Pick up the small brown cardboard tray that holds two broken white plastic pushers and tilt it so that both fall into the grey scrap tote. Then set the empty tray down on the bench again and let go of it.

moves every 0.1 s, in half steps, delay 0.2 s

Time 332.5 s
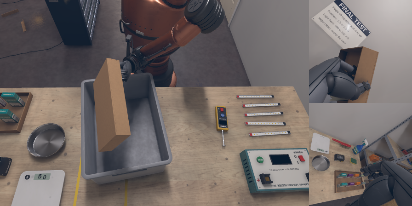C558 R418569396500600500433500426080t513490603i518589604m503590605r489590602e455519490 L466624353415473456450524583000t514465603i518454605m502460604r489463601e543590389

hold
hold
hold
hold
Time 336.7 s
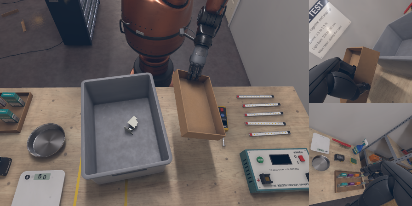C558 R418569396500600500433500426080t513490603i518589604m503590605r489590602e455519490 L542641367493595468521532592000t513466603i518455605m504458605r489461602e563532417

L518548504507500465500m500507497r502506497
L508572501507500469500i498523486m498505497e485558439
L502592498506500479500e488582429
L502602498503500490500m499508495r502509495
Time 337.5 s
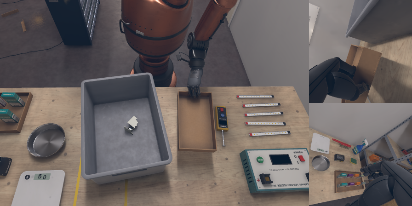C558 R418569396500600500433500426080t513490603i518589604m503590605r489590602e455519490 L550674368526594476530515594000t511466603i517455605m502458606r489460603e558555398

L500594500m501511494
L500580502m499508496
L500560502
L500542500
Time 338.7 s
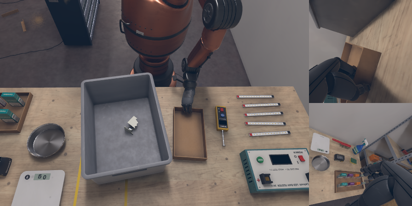C558 R418569396500600500433500426080t513490603i518589604m503590605r489590602e455519490 L550705368526594476530515594000t512467604i517456604m505458605r493460602e557590391

Lt500501500i500499500m501499500r502499501
Lt500503500i500497500m500497500r502497500
Lt499505500i500495500m500495500r502496500
Lt500510500i500488500m500486499r501488500
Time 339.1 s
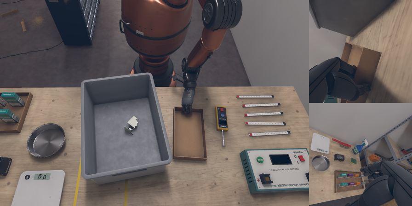C558 R418569396500600500433500426080t513490603i518589604m503590605r489590602e455519490 L550705368526594476530516594000t512468604i518454605m504457606r492459603e557590391

Lt500508500i500486500m500489499r500488500
Lt501504501i500487501m500493500r498493500
L500498500t501507500i500491500m500494500r498491500
L500492500t501520500i500485500m500485500r498485500
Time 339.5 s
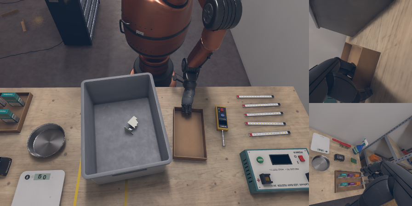C558 R418569396500600500433500426080t513490603i518589604m503590605r489590602e455519490 L550705368526594476530515594020t512476604i518442604m504444605r493448602e557590391

L500484500t502536498i500477501m500477501r498470500
L500468500t501530498i500478500m500472500r499472500
L500454504t500516498r499480499
L499438508i500495498r499491499
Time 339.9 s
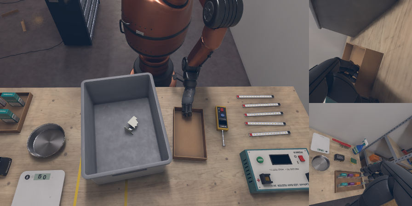C558 R418569396500600500433500426080t513490603i518589604m503590605r489590602e455519490 L550703368526594476530515594067t513502604i518419606m504425606r490424603e557589391

L499426512
L498422522
L497426530
L495442533
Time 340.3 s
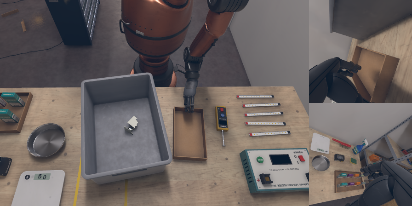C558 R418569396500600500433500426080t513490603i518589604m503590605r489590602e455519490 L550688370526594476530515594081t513511603i518414605m504411605r489410602e557576392

L497458530
L498474522
L499484514
hold
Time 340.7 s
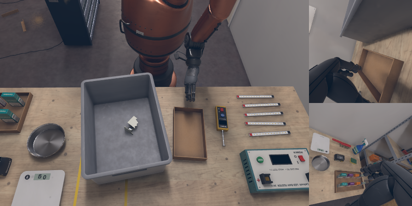C558 R418569396500600500433500426080t513490603i518589604m503590605r489590602e455519490 L549677377526594476530515594081t513511603i518414605m504410605r489410602e557563395

L500498502
hold
hold
hold
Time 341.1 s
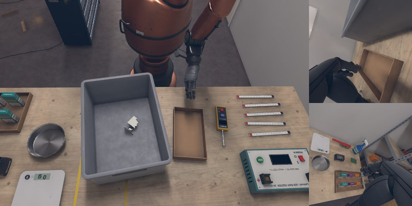C558 R418569396500600500433500426080t513490603i518589604m503590605r489590602e455519490 L549675378526594476531515594081t513511603i518414605m504410605r489410602e558562396

hold
hold
hold
hold
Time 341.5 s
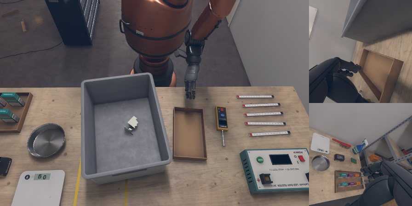C558 R418569396500600500433500426080t513490603i518589604m503590605r489590602e455519490 L549675378526594476531515594081t513511603i518414605m504410605r489410602e558562396

hold
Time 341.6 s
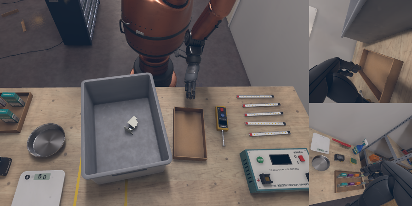C558 R418569396500600500433500426080t513490603i518589604m503590605r489590602e455519490 L549675378526594476531515594081t513511603i518414605m504410605r489410602e558562396

hold
hold
hold
hold
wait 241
done
